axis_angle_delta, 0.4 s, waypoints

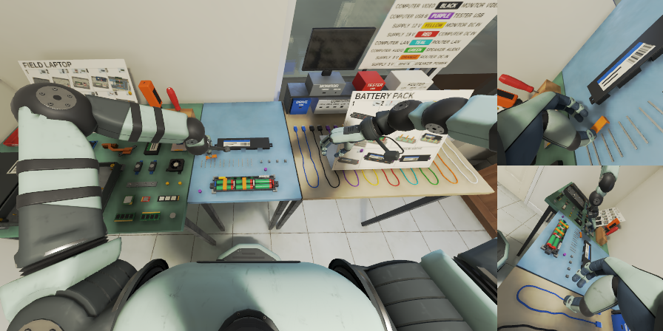R 445 -273 165, -1 1 -100, 35 94 1, 24, tips 13 21 104, 20 57 105, 5 57 105, -8 34 56. L 537 161 46, 1 0 -100, -98 -22 -1, 23, tips 13 -22 104, 20 -57 105, 5 -57 105, -8 -34 55. Base. Head 0 58. Camera 123 -1 608, 53 0 -85, 0 -100 0

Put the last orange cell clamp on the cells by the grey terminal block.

right position: -0.1 0.3 0.0; gripper: 2.4; thumb: 0.0 0.1 0.0; index: 0.0 0.0 0.0; middle: 0.0 0.0 0.0; ring: 0.0 0.0 0.0
left position: 0.0 0.1 -3.1; rotation: -0.46 0.46 0.76 0.4; gripper: 2.3; thumb: 0.0 0.0 0.0; index: 0.0 0.0 0.0; middle: 0.0 0.0 0.0; ring: 0.0 0.0 0.0
